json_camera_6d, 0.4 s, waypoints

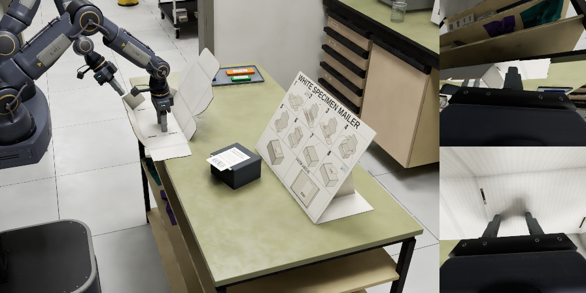R -210 -80 1829, 1 84 53, -32 -50 80, 56. L -388 -215 1971, 57 73 37, 8 -50 86, 0. Base. Camera 1740, 0 -85 -53
{"right": {"position": [-0.210, -0.080, 1.829], "rotation": [-0.948, 0.178, -0.264, -0.318, -0.505, 0.803], "gripper": 0.056}, "left": {"position": [-0.388, -0.215, 1.971], "rotation": [-0.817, 0.461, 0.347, 0.081, -0.505, 0.860], "gripper": 0.000}, "base": [0.000, 0.000, 0.000]}

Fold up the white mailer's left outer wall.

{"right": {"position": [-0.212, -0.069, 1.835], "rotation": [-0.947, 0.177, -0.267, -0.321, -0.512, 0.797], "gripper": 0.056}, "left": {"position": [-0.382, -0.153, 2.009], "rotation": [-0.709, 0.581, 0.399, 0.035, -0.536, 0.844], "gripper": 0.000}, "base": [0.000, 0.000, 0.000]}
